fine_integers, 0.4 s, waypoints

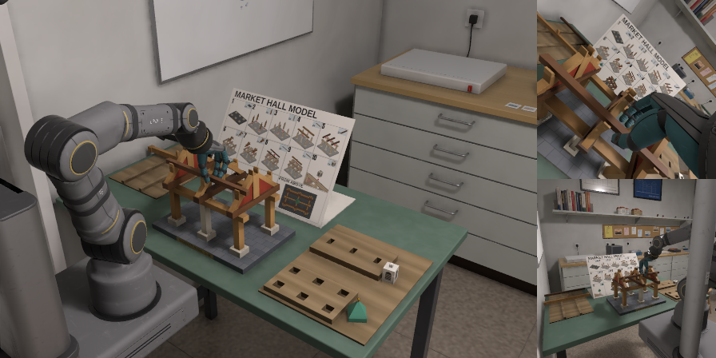R 366 29 198, 1 5 -100, 100 0 1, 21, tips 13 22 105, 18 56 105, 3 56 105. Base. Camera -443 -777 803, 69 54 -48, 62 -79 0
36617,2861,19772,-22032,-22005,-608,2129,1284,2231,10464,1777,5613,10545,333,5628,10538,0,0,0

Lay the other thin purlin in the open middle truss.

38069,3431,25817,-22050,-22007,-589,2126,1297,2209,10467,1774,5670,10541,337,5598,10565,-9,-23,0
